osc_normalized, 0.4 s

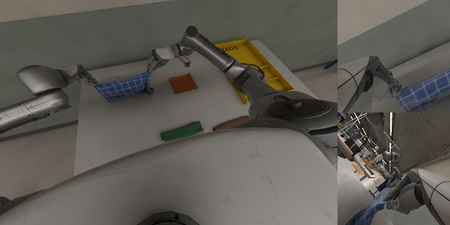R 606 -73 1007, 12 70 -71, -25 71 66, 0, tips 17 41 136, 27 55 136, 8 52 136, -11 47 60. L 604 226 1009, 14 -21 -97, -99 -1 -14, 0, tips 17 -42 136, 27 -52 135, 8 -52 136, -11 -47 60. Base. Camera 115 -19 1461, 41 -14 -90, -31 -95 0

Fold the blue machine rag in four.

[-0.199, 0.001, -0.133, -0.002, -0.011, 0.006, 1.00, 0.000, 0.000, 0.000, 0.000, 0.000, 0.000, 0.000, 0.000, 0.000, 0.000, 0.000, 0.000, -0.197, -0.004, -0.130, -0.003, -0.016, 0.001, 1.00, 0.000, 0.000, 0.000, 0.000, 0.000, 0.000, 0.000, 0.000, 0.000, 0.000, 0.000, 0.000, 0.000, 0.000, 0.000]
